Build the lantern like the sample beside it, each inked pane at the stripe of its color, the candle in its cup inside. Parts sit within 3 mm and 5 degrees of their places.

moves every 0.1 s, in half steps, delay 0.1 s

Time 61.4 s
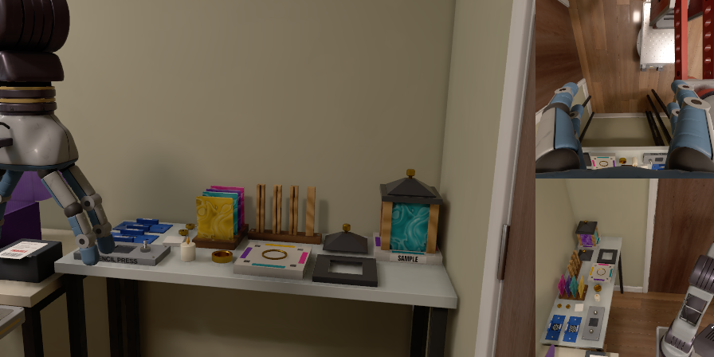C512 R435553389500600501402499518126t518426647i518574647m482574647r482426647e364454440

hold
B502500495
B507500484
B513500467
B520500451
B525501438
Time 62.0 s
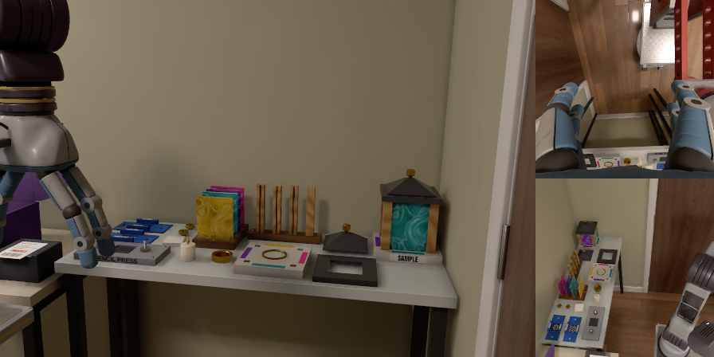C512 R436553387500600501403500523126t518426647i518574647m482574647r482426647e367454441

B528502430
B529504425
B528505425
B526506430
B522506439
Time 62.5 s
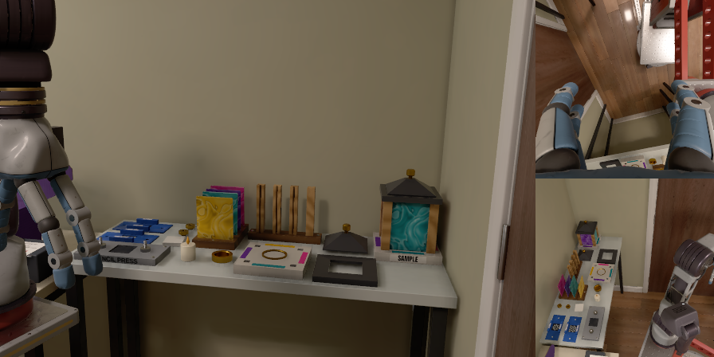C512 R438553378500600501412500547126t518426647i518574647m482574647r482426647e383454447

B517506451
B511504466
B505502484
hold
hold
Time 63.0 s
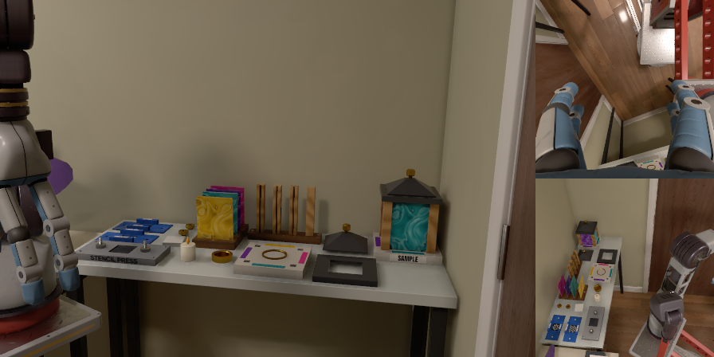C512 R436553373500600501418499558126t518426647i518574647m482574647r482426647e393454449

hold
hold
R503498514500496500500t500501500i500499500m500499500r500501500
R508498532500490500500t500504500i500496500m500496500r500504500
R516510562500488500500t500508500i500492500m500492500r500508500
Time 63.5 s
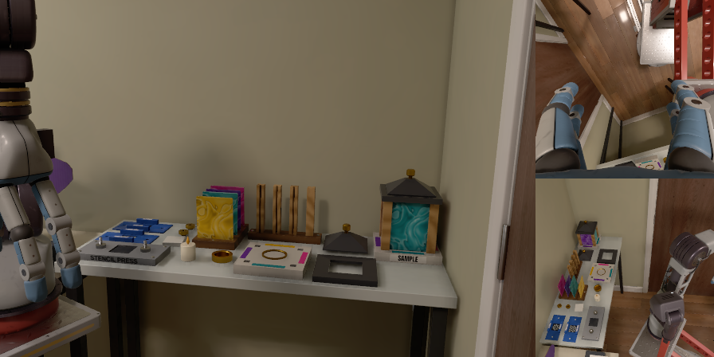C512 R436552374500600501417499556126t518427647i518573647m482573647r482427647e392454449

R522524584500488500500t500510500i500491500m500491500r500509500
R527538605500488500500t500510500i500490500m500490500r500510500
R530544611500490500500t500508500i500490500m500490500r500510500
R529546612501488499500t500506500i500489500m500489500r500511500
R529546612501486499500t500505500i500489500m500489500r500511500
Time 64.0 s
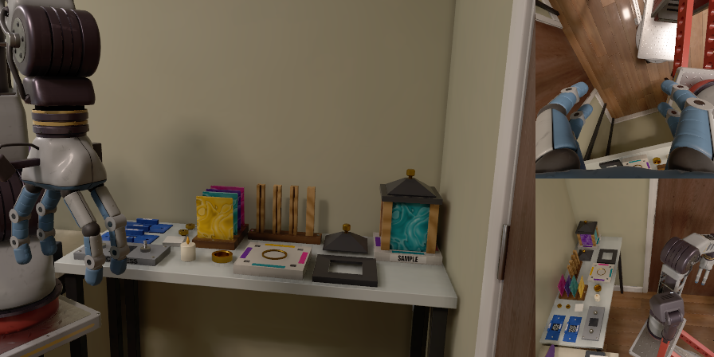C512 R442560398499600500412499548100t518442647i518558647m482558647r482442647e387454459

R527546614501480499500t500506500i500489500m500489500r500511500
R526544615501474499500t500507500i500489500m500489500r500511500
R525542617501466499500t500508500i500489500m500489500r500511500
R525542617501460499500t500508500i500489500m500489500r500511500
R525540617503452500500t500508500i500496500m500496500r500504500
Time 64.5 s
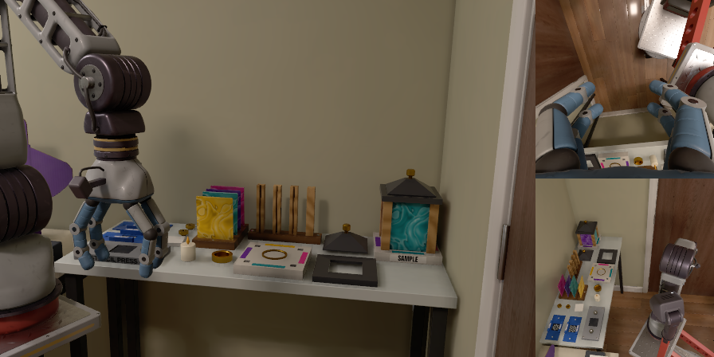C512 R449571427500600500404500527073t518452647i518541647m482541647r482459647e381454463

R523538618503446500500t500508500i500495500m500495500r500505500
R522534620503438500500t500508500
R522534620501434499500t500504500
R522534620501434499500
R522532622503436500500t500505499i500492499m500492499r500508499
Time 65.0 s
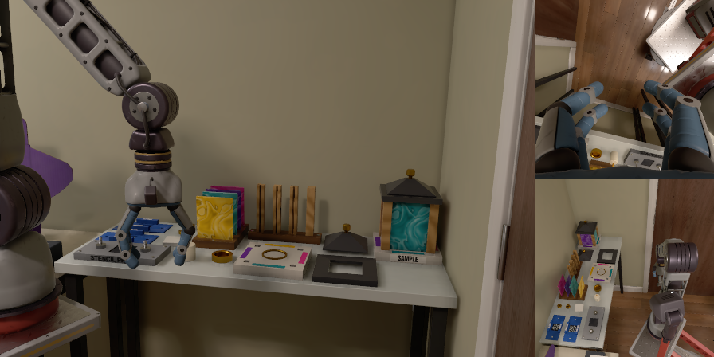C512 R454581457499600499403499476056t518463647i518535647m482535647r482465647e384454459

R522532622503438500500t500502500i500500499m500500499r500500499
R523532621503442500500t500502500i500501500m500501500r500499500
R523532621503448500500
R523530621503454500500
R522532622503458500500i500501500m500501500r500499500
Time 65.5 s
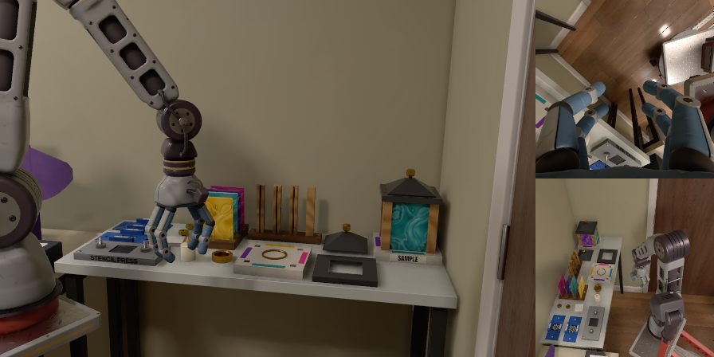C512 R460589487499600499426499433052t518465647i518534647m482534647r482466647e400455463

R525532622503462500500
R525532622503466500500
R525530622501470499500
R525530622501472499500
R525532622501474501500
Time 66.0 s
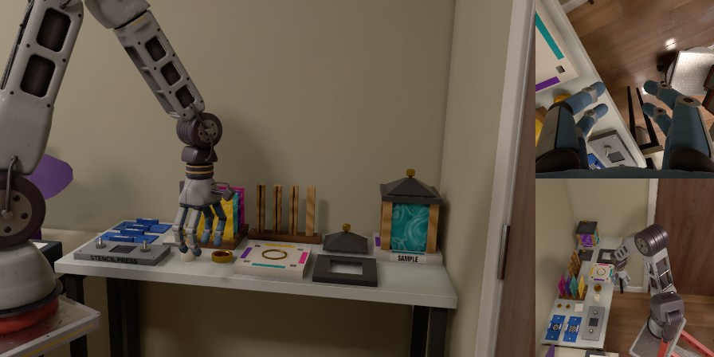C512 R465597518500600499450499414053t518466647i518534647m482534647r482465647e416460480

R523534621501476501500
R522536620503474500500
R520536613503474500500
R518534600503474500500
R515532575501476499500
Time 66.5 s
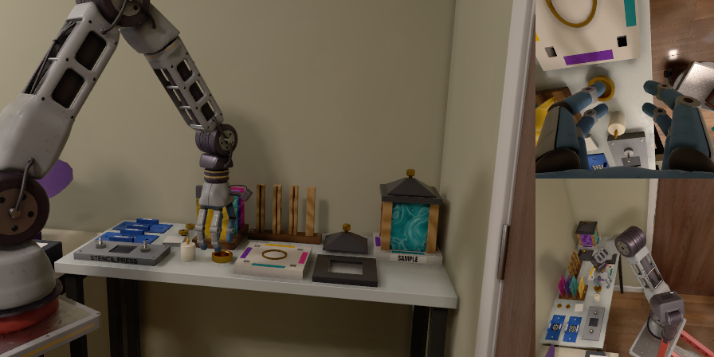C512 R470606547499600499470499405053t518466647i518535647m482535647r482465647e427471500

R510526545501480499500
R505516521500488500500
hold
hold
hold
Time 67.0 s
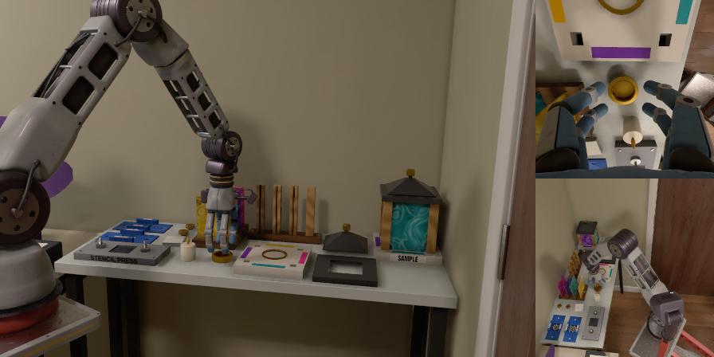C512 R472610556499600499482499402053t518466647i518535647m482535647r482465647e431477508

R500514503501500499500
R500526506t500502500i500498500m500498500r500502500
R499536504t500506500i500495500m500495500r500505500
R500532500t500509500i500491500m500491500r500509500
R500520500t500506500i500489500m500489500r500511500
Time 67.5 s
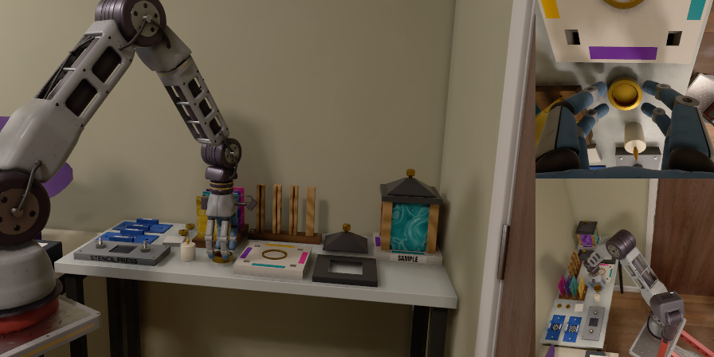C512 R472615556500600500482500402046t518469647i518532647m482532647r482468647e432479510

R500508500t500506500i500495500m500495500r500505500
Rt500504499i500496499m500496499r500504499
Rt500510497i500487496m500486496r500514496
Rt500516494i500477492m500476492r500523492
Rt500518493i500474490m500474490r500526490
Ri500475491r500525491
R501490499t499517494
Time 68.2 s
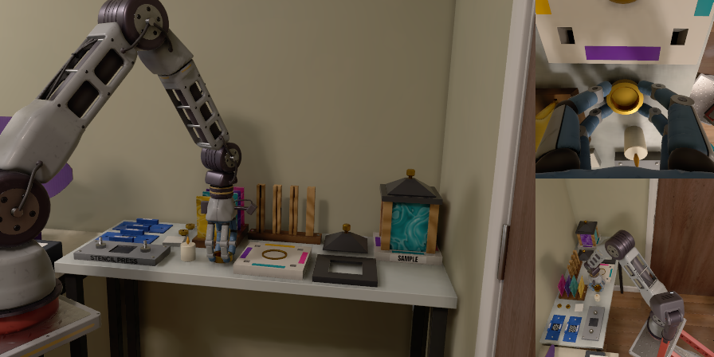C512 R472617556500600500482500402034t519475646i518526646m482526646r482474646e433480511

R503470500m500475491
R518450498
R542438493
R572444485
R597462482
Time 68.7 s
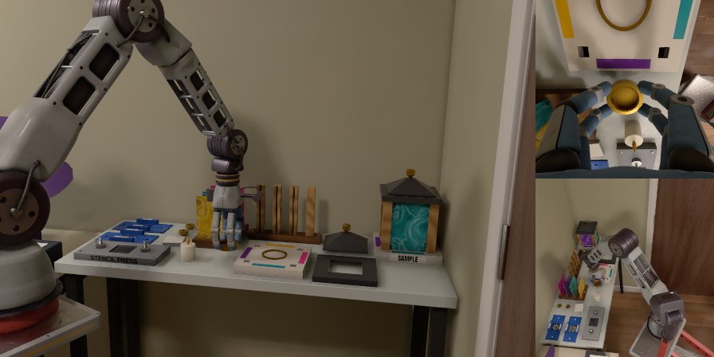C512 R478607555500600500482500402034t519475646i518526646m482526646r482474646e432477507

R613484480
R615498480
R593508483
R563520488
R531522493
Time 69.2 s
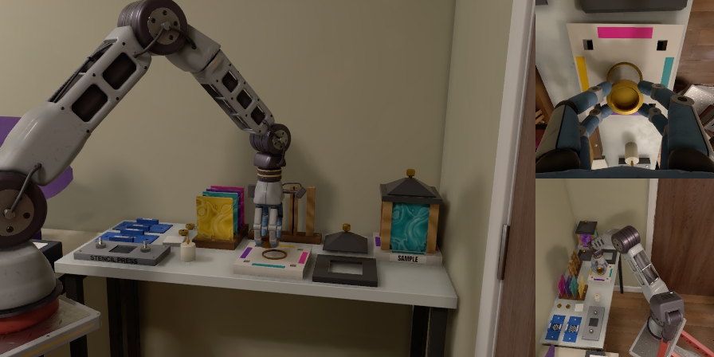C512 R503605550499600500482500402034t519475646i518526646m482526646r482474646e444483504

R513514498
hold
hold
hold
R499504499
R499508501
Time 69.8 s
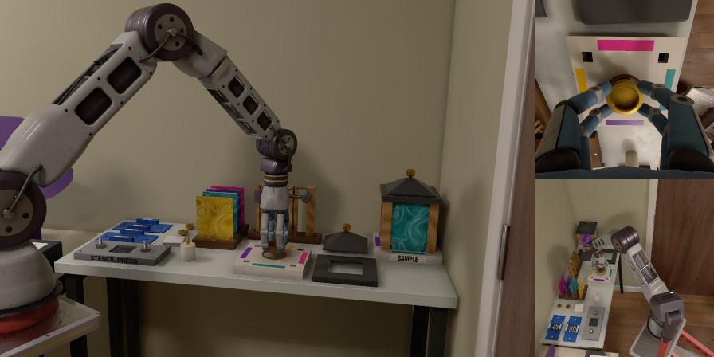C512 R506608550500600500482500402034t519475646i518526646m482526646r482474646e447486505

R499512501
R500512500
R500510500
R500508500
hold
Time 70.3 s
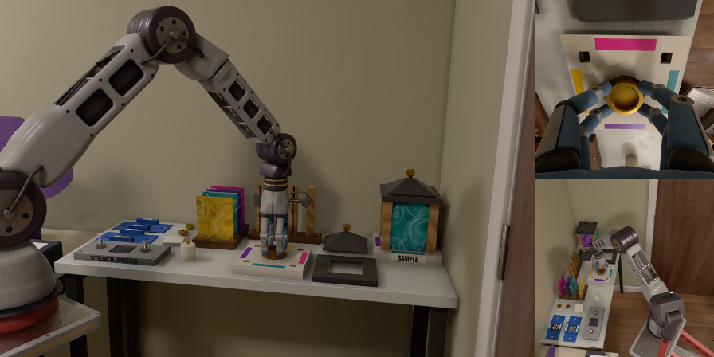C512 R506610550500600500482500402034t519475646i518526646m482526646r482474646e448487505

hold
hold
Rt500513496i500481494m500481494r500519494
Rt500504499i500493499m500493499r500507499
Rt500499500i500501500m500501500r500499500
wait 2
Rt500500499i500501500m500501500r500500499
Rt500497500i500502500m500502500r500498500
Rt500496500i500504500m500504500r500496500
R500498500
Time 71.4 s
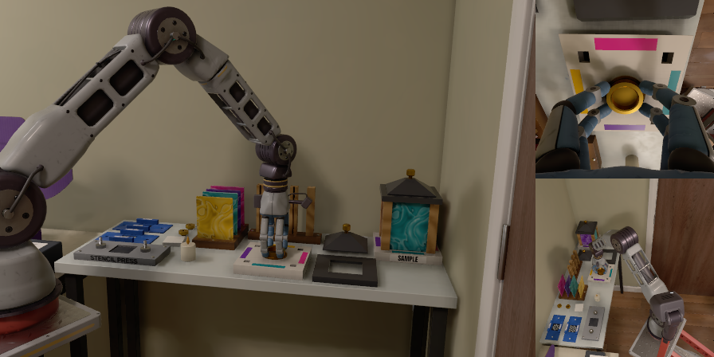C512 R505611550500600500482500402040t519472646i518529647m482529647r482471646e448487506

R500488500i500502500m500502500r500498500
R500472500t499500500i500499500m500499500r500501500
R497460500501498499500t499504500i500495500m500495500r500504500
R492458500r500505500
R470466502500496500500t500504500i500496500m500495500r500505500
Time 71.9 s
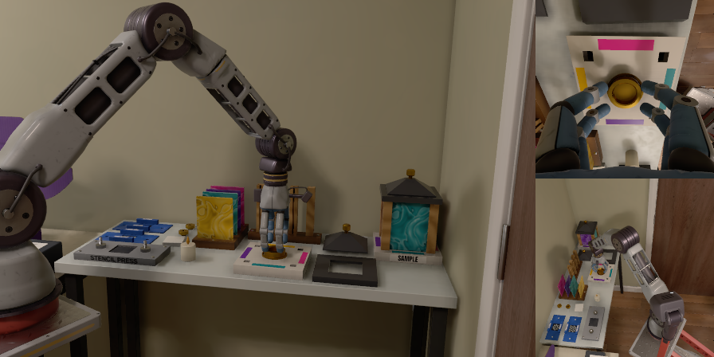C512 R505606550500600500482500402044t518470646i518530647m482530647r482470646e447485504

R444478504499494501500t500503500i500495499m500495499r500505499
R414490507499492501500t500499500i500499500m500499500r500500501
R396500509500492500500t500501500i500498500m500498500r500502500
R390504509500488500500i500501500m500501500r500499500
R393500509500482500500t500501500
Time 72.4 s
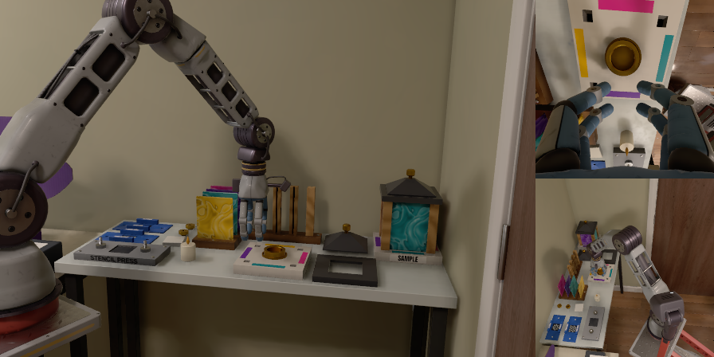C512 R490601552500600500488500401035t518473646i518525646m482525646r482474647e436477503

R394494510499478501500m500501500
R391486513499480501500
R394482513500484503500
R400484510501488501500
R422498506500492500500
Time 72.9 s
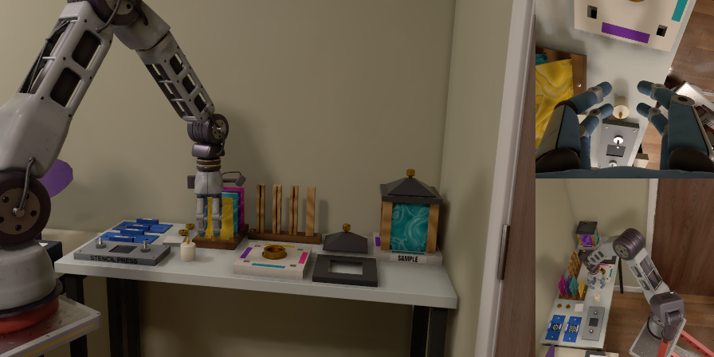C512 R462599554500600500504500400035t518475646i518526646m482526646r482474646e421469502

R448510506499494501500
R475514504500496503500
hold
hold
R501500501500500500500
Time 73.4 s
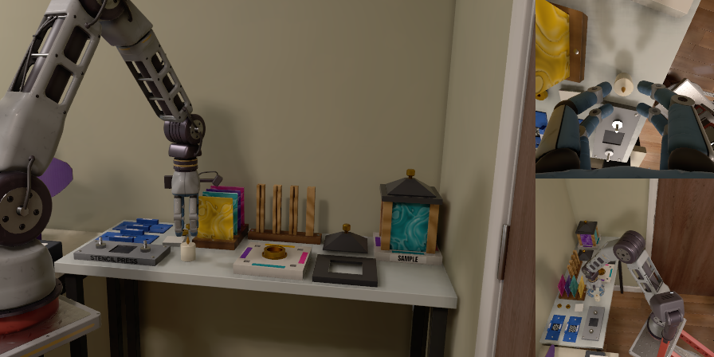C512 R450600556500600500509500400035t518475646i518526646m482526646r482474646e415467502

hold
hold
R501510501
R503524503
R503538503
R500544503t500501500i500499500m500499500r500501500
